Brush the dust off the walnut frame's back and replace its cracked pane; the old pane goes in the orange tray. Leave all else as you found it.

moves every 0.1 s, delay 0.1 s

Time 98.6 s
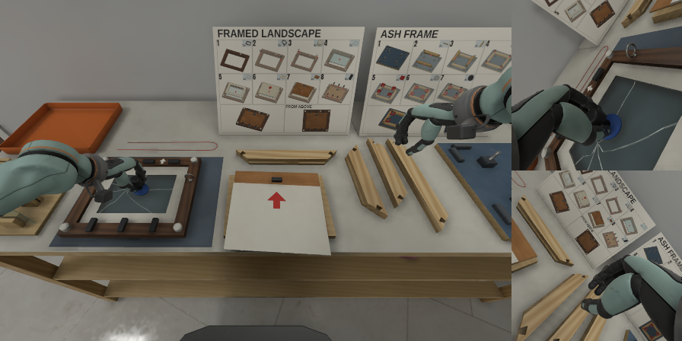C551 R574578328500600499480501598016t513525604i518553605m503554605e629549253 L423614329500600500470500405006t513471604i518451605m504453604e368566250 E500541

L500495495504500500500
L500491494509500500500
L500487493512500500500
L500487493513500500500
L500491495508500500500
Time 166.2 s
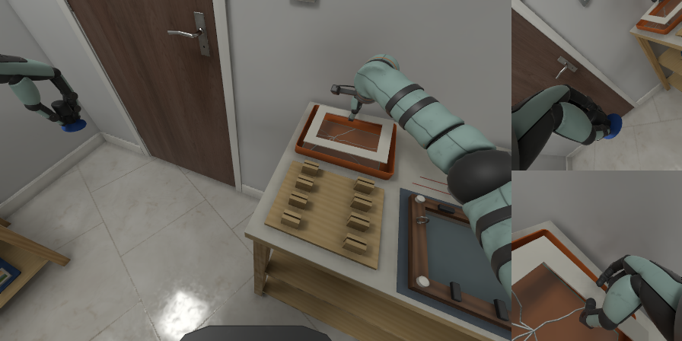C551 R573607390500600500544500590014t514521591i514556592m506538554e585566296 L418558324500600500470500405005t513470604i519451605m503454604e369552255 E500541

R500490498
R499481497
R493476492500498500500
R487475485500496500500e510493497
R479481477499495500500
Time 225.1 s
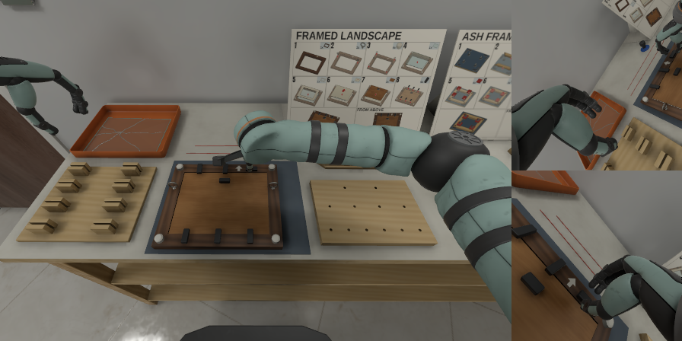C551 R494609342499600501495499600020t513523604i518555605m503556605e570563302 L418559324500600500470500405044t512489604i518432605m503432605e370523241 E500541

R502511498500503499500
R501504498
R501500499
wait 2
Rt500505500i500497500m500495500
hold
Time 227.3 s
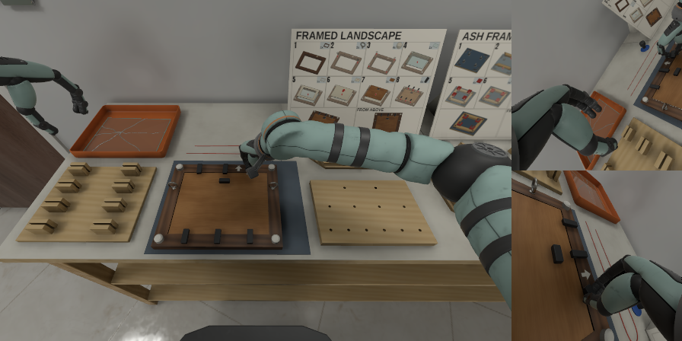C551 R495613342500600500440501580006t515531603i513551604m503548604e580566299 L418559324500600500470500405044t512489604i518432605m503432605e369523240 E500541

R501498499499453501500t499519491i501484493
R501498499500453501500t499519492i501485494
R501498499500453501500t499518492
R501498498500469501500m501494497
R500498498500499500500i499487495
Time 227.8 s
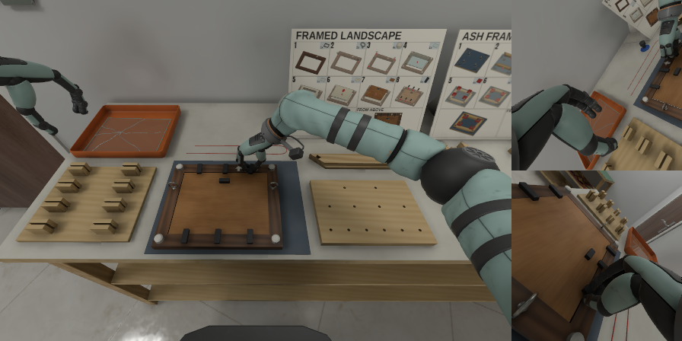C551 R495613342500600499400500503007t514530603i517551605m503549605e574568300 L418559324500600500470500405044t512489604i518432605m503432605e370523240 E500541

R500499498500513499500
R501498498500509500500t501522491i499487495m501492497
Rt502523489i500486494m501492496
hold
hold
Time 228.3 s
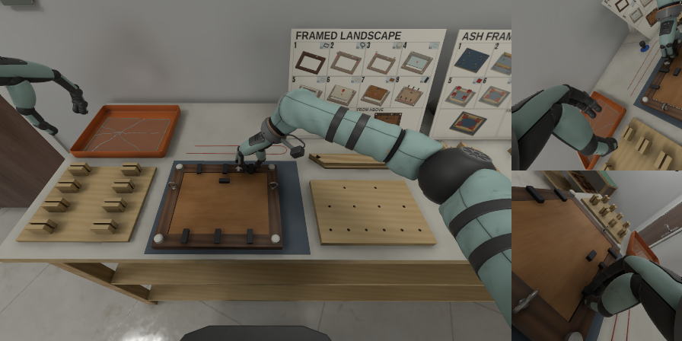C551 R495613342499600499400499498008t512530603i518550604m504550605e575568300 L418559324500600500470500405044t512489604i518432605m503432605e369523240 E500541

Rt501512496i498493498m500495498
Rt501500500i499500500m500499500
Rt500499500i499501500m500501500
Rt500499500i500502500m500501500
Rt500499500i500502500m500502500
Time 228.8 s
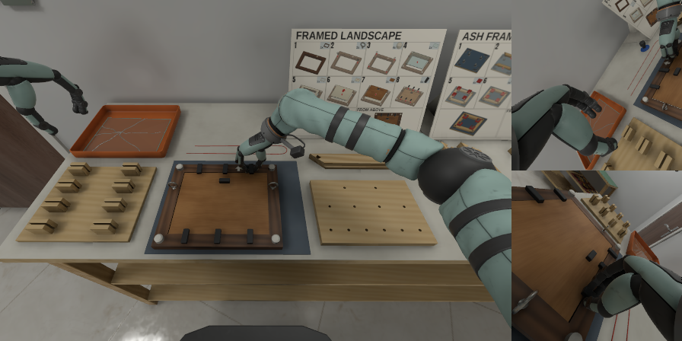C551 R495613342499600499400499498010t512528604i518550605m504551605e575568299 L418559324500600500470500405044t512489604i518432605m503432605e370523240 E500541

Rt500498500i500503500m500503500
hold
Ri500501500
R501496499t501498500m500502500
R501491499i500501501
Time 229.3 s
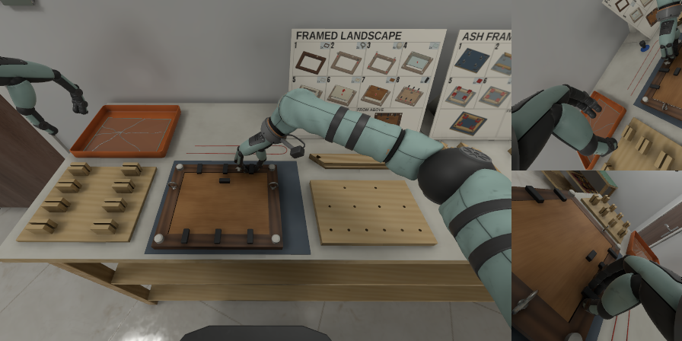C551 R495613342499600499400499498016t511526604i518554605m504554605e575568299 L418559324500600500470500405044t512489604i518432605m503432605e370523240 E500541

R501485499t501498501
R501481499
R501481499i499501500
R501483499
R501488499
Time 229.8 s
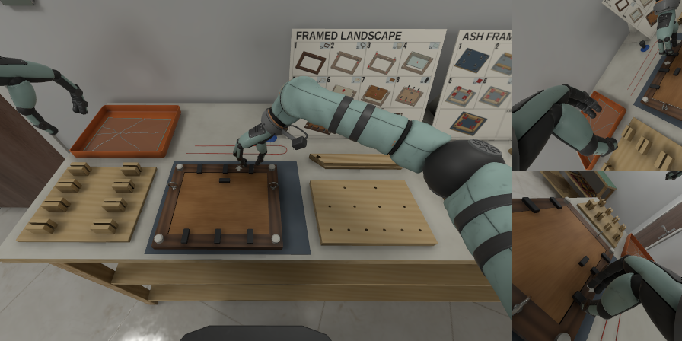C551 R495607342499600499400499499020t512523605i518555606m504556605e576564300 L418559324500600500470500405044t512489604i518432605m503432605e370523240 E500541

hold
hold
hold
Rt504501500i501504500
R501498498t524512497i502521500m499510503
Rt539528487i503539495m499538502
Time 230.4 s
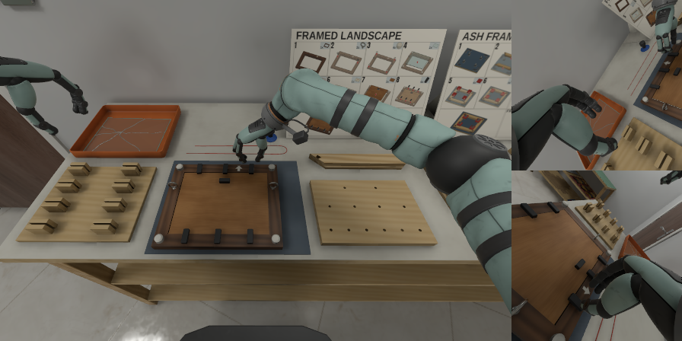C551 R495603342499600499400499498021t516524605i518558606m504556606e576563300 L418559324500600500470500405044t512489604i518432605m503432605e370523240 E500541

Rt538542473i504552481m500553494
Rt516548464i503540479m500557478
Rt495540468i502523483
Rt491523481
Rt495508492i499501500m500504496
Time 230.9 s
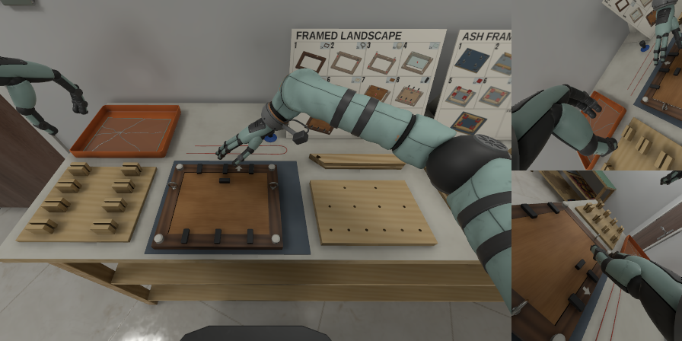C551 R495603342499600499400499498027t554581566i522616585m503625590e576563300 L418559324500600500470500405044t512489604i518432605m503432605e370523240 E500541

Rt499494505i494482515m500482512
Rt494482512i491454524m500442516
Rt485471511i494434518m501418488
Rt474464501i498443505m502434464
Rt476470495m502469464
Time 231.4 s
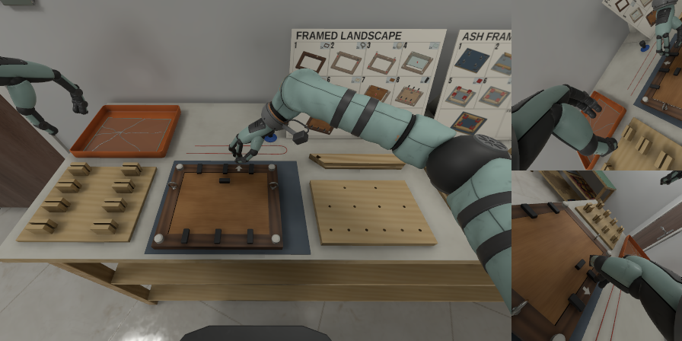C551 R495603342499600499400499498000t539564575i514563608m504552593e576563300 L418559324500600500470500405044t512489604i518432605m503432605e370523240 E500541

Rt483480494i500489498m501493482
Rt491490497i500498499m500498494
Rt493494497i500501500m500500495
R501499499501504500500i500499500
R501500499501512500500t499499498i500499500
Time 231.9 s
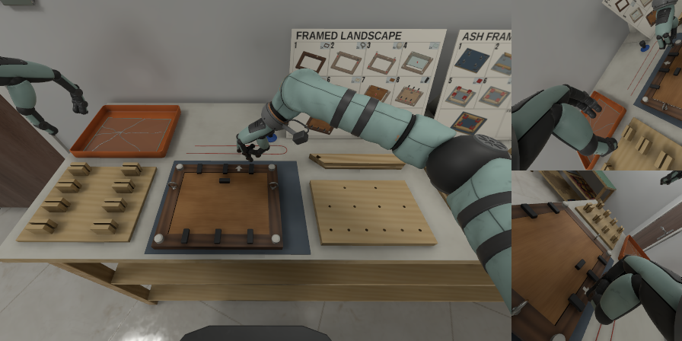C551 R495603342499600499400499499000t519538569i515539604m505537564e576563300 L418559324500600500470500405044t512489604i518432605m503432605e370523240 E500541

R501500499500520500500
R501500500500527500500i500501500
R501501499500531500500
R502501499500533500500
R501501499500533500500
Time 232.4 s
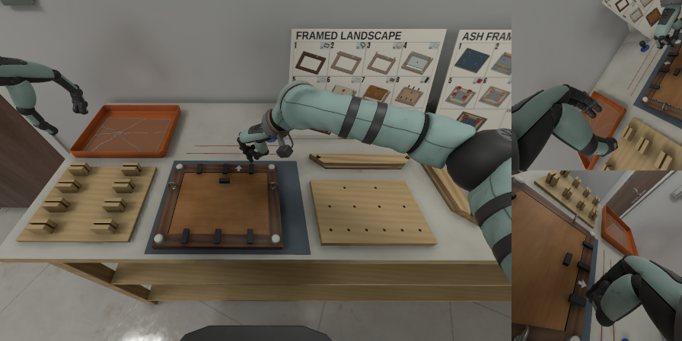C551 R495605342500600500410500544000t518537568i515539604m505537562e581559299 L418559324500600500470500405044t512489604i518432605m503432605e370523240 E500541

R501501499500533500500i500501500
R501502500500533500500e492499503
R501501500501533500500i500501500
R501501499501533500500i500501500
R501501499500533500500
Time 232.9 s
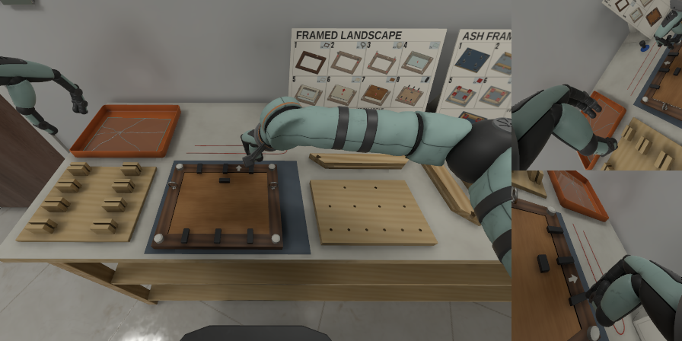C551 R496606343500600500453500588000t518537568i515538604m505537562e579556301 L418559324500600500470500405044t512489604i518432605m503432605e370523240 E500541

R501504500500529499500i500501500
R501509499500520499500
R501512499500511500500i500501500
R501514499500505500500
R501511498
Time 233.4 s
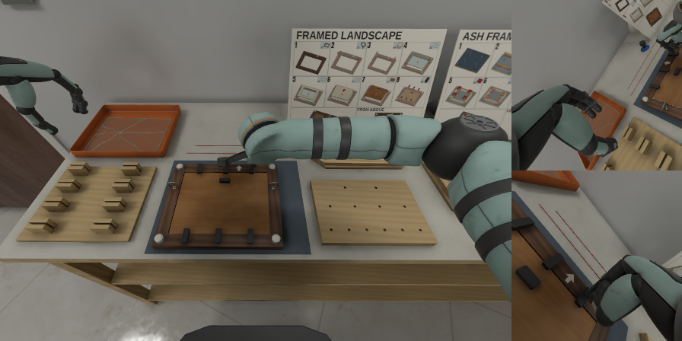C551 R496611343500600500490500600000t518537568i515537604m505537562e571556303 L418559324500600500470500405044t512489604i518432605m503432605e370523241 E500541

Ri500501500
Ri499502501
hold
R501502498
R502495498i499503501
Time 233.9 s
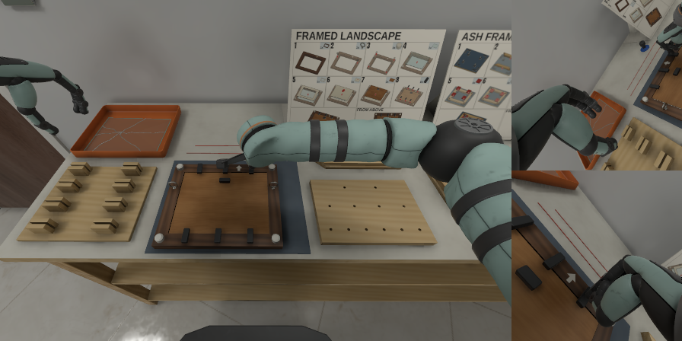C551 R495612343500600501491499600000t518537568i515537604m505537562e571557303 L418559324500600500470500405044t512489604i518432605m503432605e370523241 E500541

R495490499i499504501
R481486499
R470488498i500501500
R464493498
R469500499i500501500
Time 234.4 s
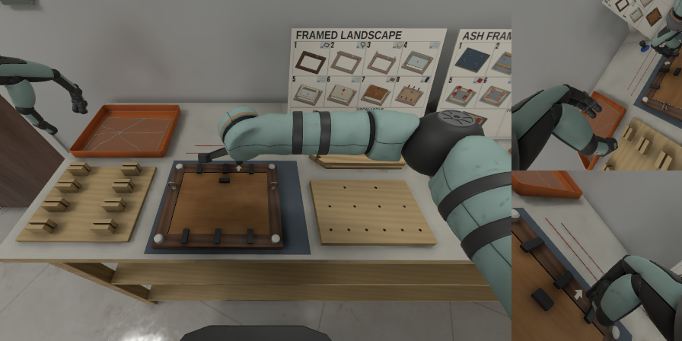C551 R486607343501600500491500600000t518537567i515539604m505537562e563555304 L418558324500600500470500405044t512489604i518432605m503432605e370523240 E500541

R481508499i500501500
R493512499i500501500
R499512499i500501500
R501509499i500501500
R501507498i499504501
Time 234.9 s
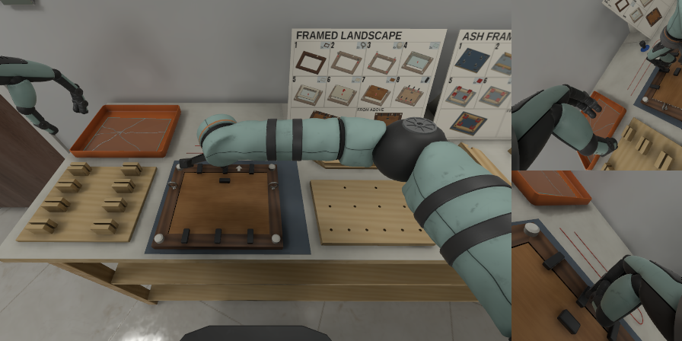C551 R478611343500600500491500600000t518537567i515537603m505537562e554558304 L418558324500600500470500405044t512489604i518432605m503432605e370523241 E500541

hold
hold
R501502499i499505502
R501495499
R494489499i499506502
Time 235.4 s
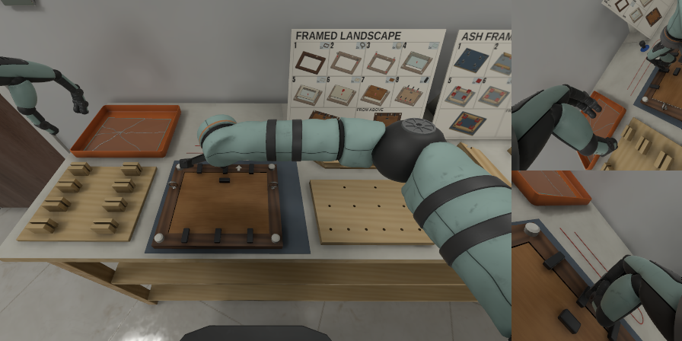C551 R478612343500600500491500600000t518537567i515537604m505537562e553558304 L418559324500600500470500405044t512489604i518432605m503432605e370523241 E500541

R482486499i500502501e480490499
R471489498i500499500
R464493498
R469500498
R482507499i500499500
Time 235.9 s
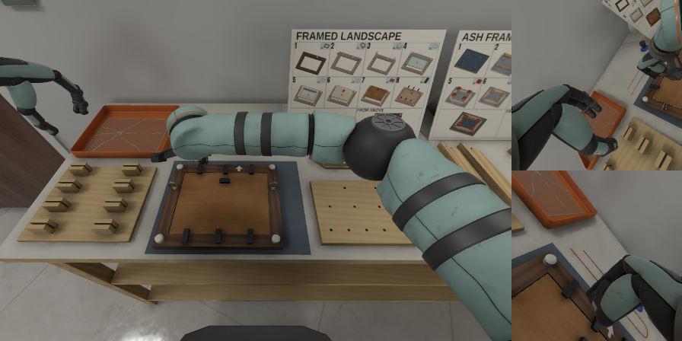C551 R466608343501600500491500600000t518537567i514541605m505537562e541555302 L418559324500600500470500405044t512489604i518432605m503432605e370523241 E500541

R493511499
R499513499
R501510499
hold
Ri500502501
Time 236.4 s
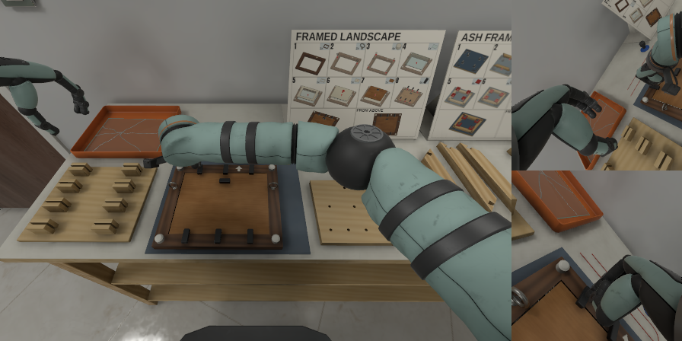C551 R461612344500600501491499600000t518537567i515538604m505537562e535558301 L418559324500600500470500405044t512489604i518432605m503432605e370523241 E500541

R500507498i500503501
hold
Ri499504501
Ri499503501
hold
Ri499504501
R500502498
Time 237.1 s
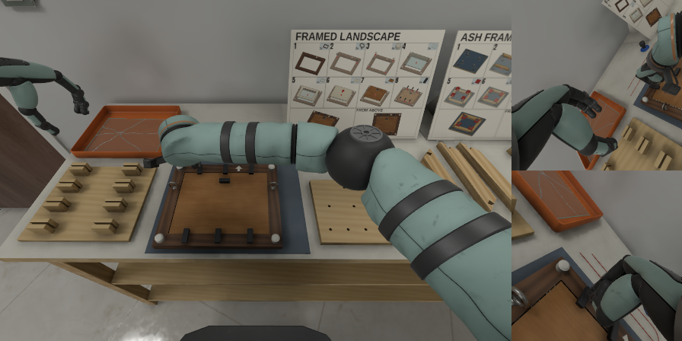C551 R461612344500600501491499600000t518537567i515538604m505537562e535559301 L418559324500600500470500405044t512489604i518432605m503432605e370523242 E500541

R500494498
R500488489499498500500i499505502
R501487472500496500500i499503501
R502490457500494500500i500502501
R502494449500492500500i500499500e509493503
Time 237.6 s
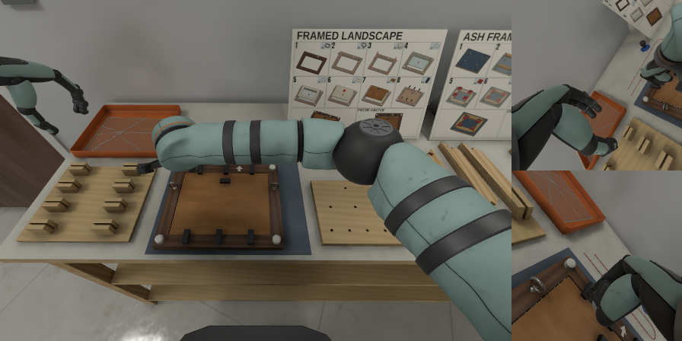C551 R461608335500600500487500599000t518537567i514541605m505537562e538556301 L418559324500600500470500405044t512489604i518432605m503432605e370523240 E500541

R502497445500492500500i500499500
R501498444499492499500
R500499446499492499500
R500499448499492499500
R501501457499493499500
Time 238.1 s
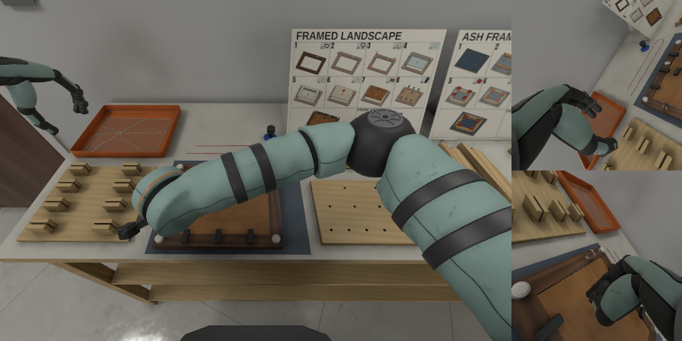C551 R461607309500600501473499596000t518537567i514540605m505537562e540553302 L418559324500600500470500405044t512489604i518432605m503432605e370523241 E500541

R501506472499496500500
R501511485499498500500
R502513494
R501510498
R501507498
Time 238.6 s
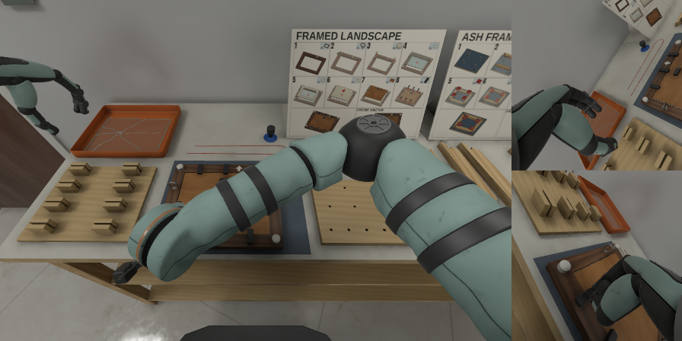C551 R461612297500600500466500594000t518537567i515539604m505537562e537555302 L418559324500600500470500405044t512489604i518432605m503432605e370523241 E500541

hold
Ri500502501
R501503497i500503501
R501496497
R508490498i499503501
R521486499i499501500
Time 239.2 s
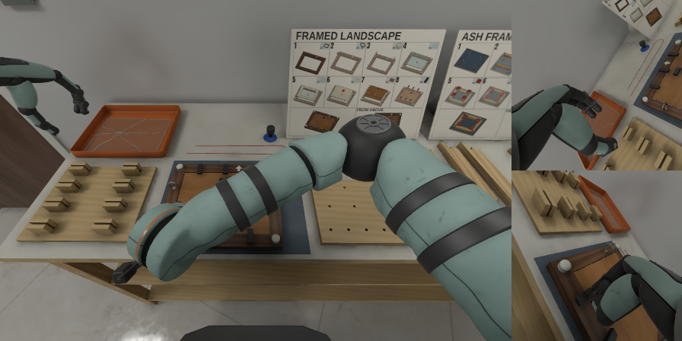C551 R460611296500600500466500594000t518537567i515540605m505537562e537554302 L418559324500600500470500405044t512489604i518432605m503432605e370523241 E500541

R532489499
R538494499i500499500
R534500499
R521507499
R509512499
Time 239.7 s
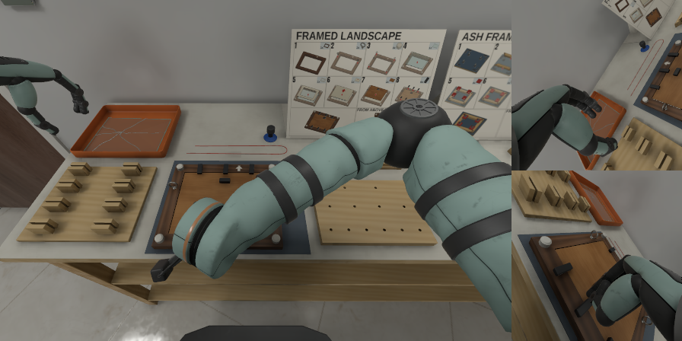C551 R476608296500600500466500594000t518537567i514541605m505537562e551551304 L418559324500600500470500405044t512489604i518432605m503432605e370523241 E500541

R503513499
R501510499
hold
Ri500502501
hold
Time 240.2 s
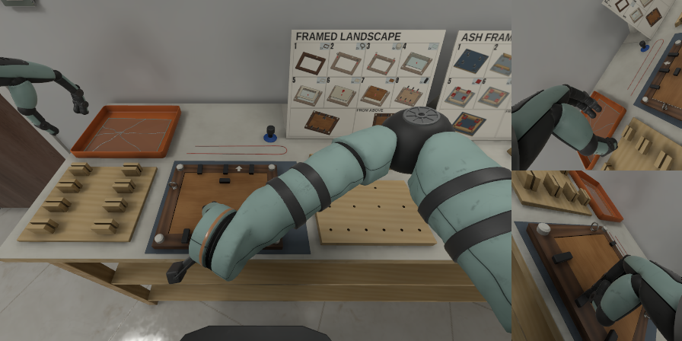C551 R478612297500600500466500594000t518537567i515539604m505537562e553554304 L418559324500600500470500405044t512489604i518432605m503432605e370523241 E500541

R502503498i500503501
R502496497i499503501
R508490498i499503501
R520487499i500501500
R532489499
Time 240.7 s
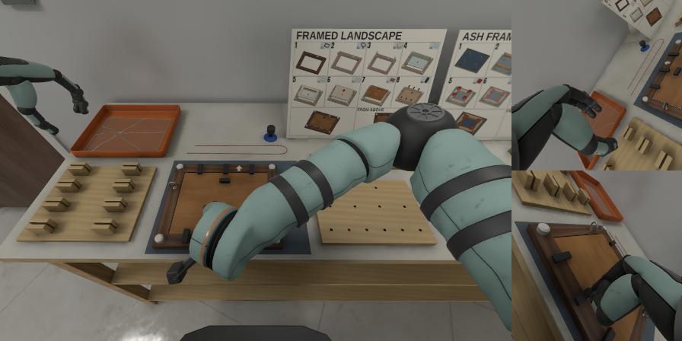C551 R479611296500600500466500594000t518537567i514541605m505537562e554552304 L418559324500600500470500405044t512489604i518432605m503432605e370523241 E500541

R538493498i500499500
R533500499i500499500
R521508499
R510512499
R503513499
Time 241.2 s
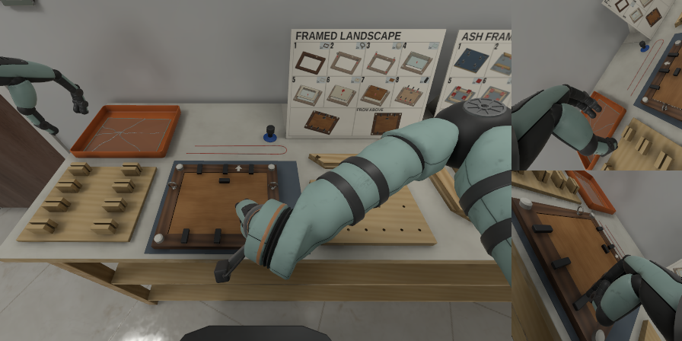C551 R495609296500600500466500594000t518537567i514540605m505537562e570551303 L418559324500600500470500405044t512489604i518432605m503432605e369523241 E500541

R501510499
R501507498i500502501
hold
hold
R501502498
